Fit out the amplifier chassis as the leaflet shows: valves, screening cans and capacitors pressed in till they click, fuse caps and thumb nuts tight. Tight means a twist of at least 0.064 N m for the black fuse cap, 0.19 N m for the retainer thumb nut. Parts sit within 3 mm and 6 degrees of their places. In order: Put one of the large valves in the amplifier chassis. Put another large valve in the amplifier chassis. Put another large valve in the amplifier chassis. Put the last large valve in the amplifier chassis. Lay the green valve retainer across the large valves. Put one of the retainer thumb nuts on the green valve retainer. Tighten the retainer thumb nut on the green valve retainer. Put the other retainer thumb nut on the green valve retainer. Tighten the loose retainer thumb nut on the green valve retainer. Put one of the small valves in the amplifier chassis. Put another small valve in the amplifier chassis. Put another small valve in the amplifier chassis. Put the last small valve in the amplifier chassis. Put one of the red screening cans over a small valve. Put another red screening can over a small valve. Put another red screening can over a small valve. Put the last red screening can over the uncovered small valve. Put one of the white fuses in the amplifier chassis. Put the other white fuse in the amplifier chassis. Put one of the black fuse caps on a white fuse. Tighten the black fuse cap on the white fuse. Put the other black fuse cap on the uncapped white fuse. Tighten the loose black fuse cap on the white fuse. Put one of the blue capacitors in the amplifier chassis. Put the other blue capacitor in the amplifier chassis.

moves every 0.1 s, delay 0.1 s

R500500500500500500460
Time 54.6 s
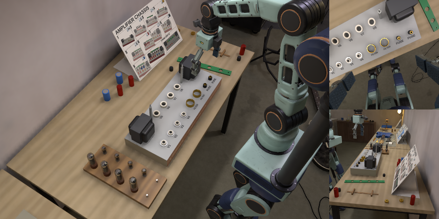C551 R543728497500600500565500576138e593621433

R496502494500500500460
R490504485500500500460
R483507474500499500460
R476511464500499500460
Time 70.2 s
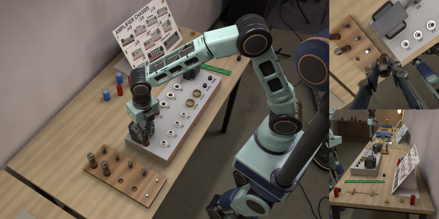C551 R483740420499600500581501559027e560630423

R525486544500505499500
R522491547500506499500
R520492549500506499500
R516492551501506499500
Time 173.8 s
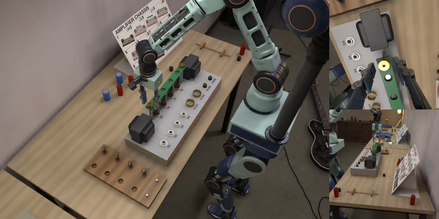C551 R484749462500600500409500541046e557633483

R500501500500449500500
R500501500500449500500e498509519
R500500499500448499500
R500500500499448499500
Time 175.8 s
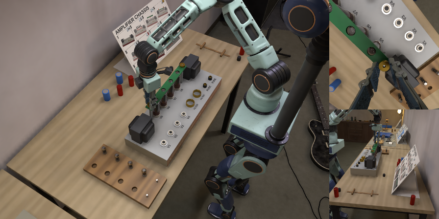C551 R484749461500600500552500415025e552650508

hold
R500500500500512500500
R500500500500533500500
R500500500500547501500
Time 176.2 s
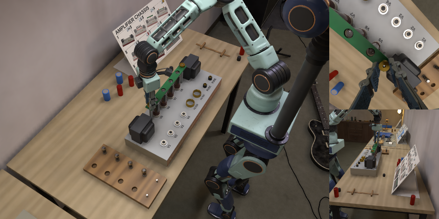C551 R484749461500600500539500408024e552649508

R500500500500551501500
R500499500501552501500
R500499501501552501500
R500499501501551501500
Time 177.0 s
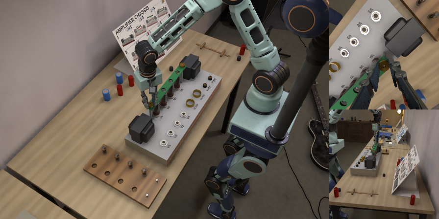C551 R484750461500600499412500452024e556637492

R501499501501551500500
R501498501501552501500e502493485
R501498501501552500500
R501498501501551500500
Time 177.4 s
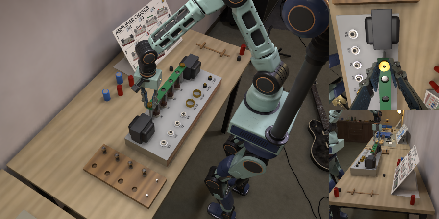C551 R484750461500600499404500529024e557634485

R501498501501551500500
R501498501501552500500
R501498501501552500500
R502498501501551500500
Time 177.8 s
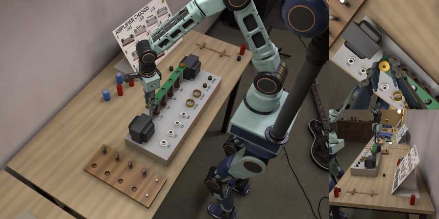C551 R484750461500600499462501593024e557632478

R502498501501551500500
R502498500501552500500
R502497500501551500500
R501497500501552499500
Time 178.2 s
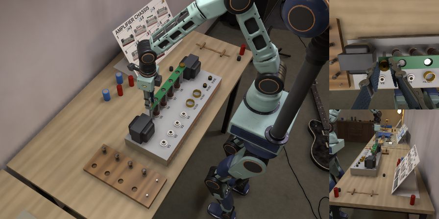C551 R484750462499600499539501592024e558630473

R501497500501551499500
R501497500501551500500
R501497500500551500500
R501497500500551500500
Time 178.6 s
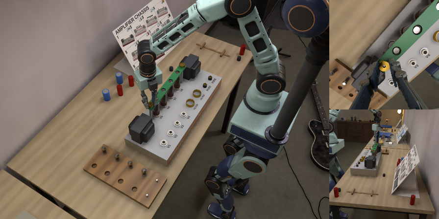C551 R484750462500600500593500537024e558630467

R501497499501552500500
R501497499500552500500
R501497500500551500500
R501497500500551500500
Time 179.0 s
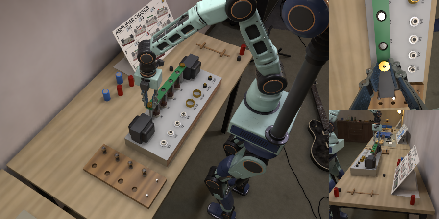C551 R485750462500600500592500460024e558629463

R501497500500551500500
R500497500500551500500
R500497500500552500500
R500497500500540500500
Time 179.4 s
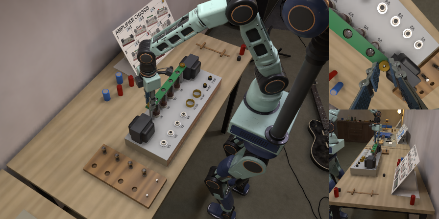C551 R485750462500600500537500407024e558629458

R500497500500520500500
hold
hold
R500497500500499500522
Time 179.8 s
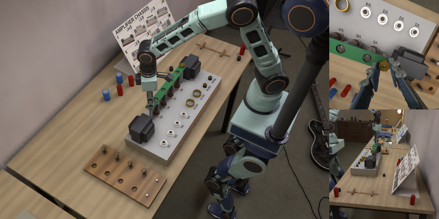C551 R485750462500600500510500400024e558629456

hold
hold
hold
hold
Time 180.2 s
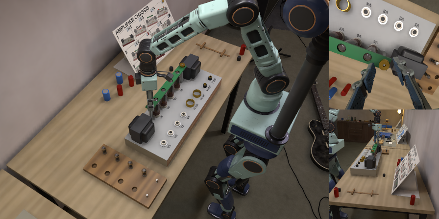C551 R485749462500600500511500401046e558629456

hold
R501500500500497500500
R500500500500477500500e500500508
R500500500500456500500
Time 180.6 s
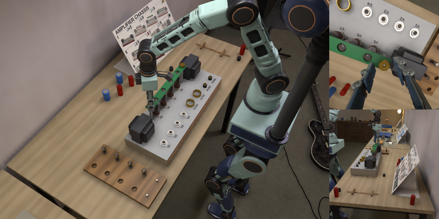C551 R485749462500600500518500402046e558629456

R500500501500448500500
R500500500500446500500
R500500500500445500500
R500500500500445500500
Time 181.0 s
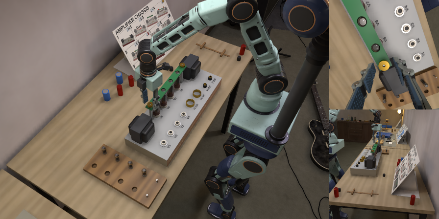C551 R485749462500600500583500444046e558629461

R500500500500446500500
R500500500500445500500
R500500500500446500500
R500500500500446499500
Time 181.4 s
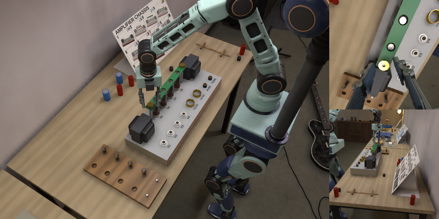C551 R485749462500600500597500524046e558629465

R500501500500445499500e499502515
R500501500500446500500
R500500501500446500500
R500500500500446500500
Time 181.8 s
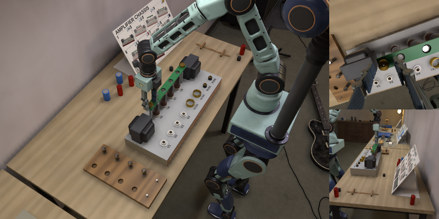C551 R485750462500600500547500588046e558630471

R500500500500446499500
R500500500500445499500
R500500500500445499500
R500501500500446499500
